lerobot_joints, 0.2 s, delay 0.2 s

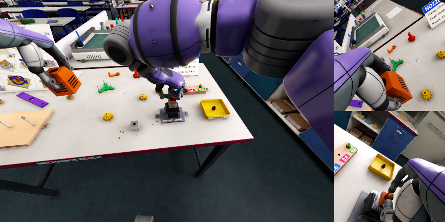R joints 140 -7 -108 75 -84 115 -22, 504 24 95, 1 -9 -100, 13 -99 9, 7, tips 18 31 107, 19 61 108, 7 45 64, -10 42 57. L joints 140 85 -75 133 79 -93 58, 427 320 207, 0 0 -100, -97 -24 0, 45, tips 16 -19 125, 24 -78 126, 6 -78 125, -10 -44 55. Torso joints 303. Camera 196 10 378, 66 8 -75, 12 -99 0
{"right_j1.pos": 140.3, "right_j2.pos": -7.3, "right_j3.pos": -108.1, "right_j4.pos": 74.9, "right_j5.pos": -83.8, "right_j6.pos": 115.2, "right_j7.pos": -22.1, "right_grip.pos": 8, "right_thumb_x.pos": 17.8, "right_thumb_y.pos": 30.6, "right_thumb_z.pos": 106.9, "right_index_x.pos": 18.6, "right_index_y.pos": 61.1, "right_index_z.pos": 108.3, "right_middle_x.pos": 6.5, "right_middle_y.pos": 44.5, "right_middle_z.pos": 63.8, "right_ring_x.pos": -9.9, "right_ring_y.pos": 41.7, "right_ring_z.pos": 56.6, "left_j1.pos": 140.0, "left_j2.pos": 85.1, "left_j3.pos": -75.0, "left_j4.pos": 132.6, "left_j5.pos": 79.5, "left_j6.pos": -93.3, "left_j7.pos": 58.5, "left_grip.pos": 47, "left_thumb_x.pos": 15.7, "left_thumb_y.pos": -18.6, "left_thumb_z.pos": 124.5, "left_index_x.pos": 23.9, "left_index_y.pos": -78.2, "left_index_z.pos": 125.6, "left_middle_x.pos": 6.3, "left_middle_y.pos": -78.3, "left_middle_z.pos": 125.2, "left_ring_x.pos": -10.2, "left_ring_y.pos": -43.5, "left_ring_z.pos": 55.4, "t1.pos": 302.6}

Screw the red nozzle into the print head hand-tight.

{"right_j1.pos": 142.5, "right_j2.pos": 6.2, "right_j3.pos": -105.2, "right_j4.pos": 103.8, "right_j5.pos": -106.9, "right_j6.pos": 100.9, "right_j7.pos": -49.8, "right_grip.pos": 11, "right_thumb_x.pos": 17.8, "right_thumb_y.pos": 28.6, "right_thumb_z.pos": 106.3, "right_index_x.pos": 17.6, "right_index_y.pos": 65.4, "right_index_z.pos": 107.2, "right_middle_x.pos": 6.5, "right_middle_y.pos": 43.5, "right_middle_z.pos": 69.9, "right_ring_x.pos": -9.9, "right_ring_y.pos": 40.6, "right_ring_z.pos": 61.7, "left_j1.pos": 139.9, "left_j2.pos": 85.1, "left_j3.pos": -75.0, "left_j4.pos": 132.6, "left_j5.pos": 79.4, "left_j6.pos": -93.3, "left_j7.pos": 58.5, "left_grip.pos": 31, "left_thumb_x.pos": 16.6, "left_thumb_y.pos": -37.5, "left_thumb_z.pos": 120.6, "left_index_x.pos": 23.0, "left_index_y.pos": -68.3, "left_index_z.pos": 124.4, "left_middle_x.pos": 5.9, "left_middle_y.pos": -70.1, "left_middle_z.pos": 123.2, "left_ring_x.pos": -10.1, "left_ring_y.pos": -43.6, "left_ring_z.pos": 55.3, "t1.pos": 303.1}
